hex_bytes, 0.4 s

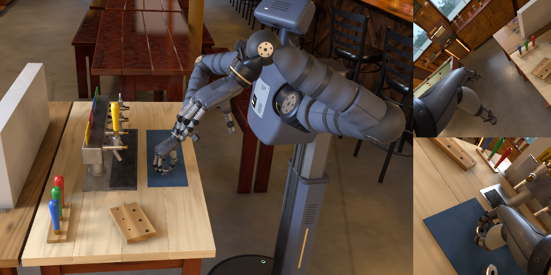R -109 953 1502, 0 100 0, -85 0 -53, 24, tips 15 26 125, 24 64 126, 6 65 125, -10 40 65, -21 39 59. L 29 441 869, 0 100 0, 98 0 20, 96, tips 15 12 123, 21 -106 124, 4 -106 125, -13 -107 122, -28 -104 102. Base. Camera 969, 3 47 88, 100 -6 0

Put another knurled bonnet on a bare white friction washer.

7F87FF71F800800800EB27FF8247F37FC7DE7FF8047D98038017FF7DF8038017E0800800800800800800000800800800800800800800800800800800800800800800800800800
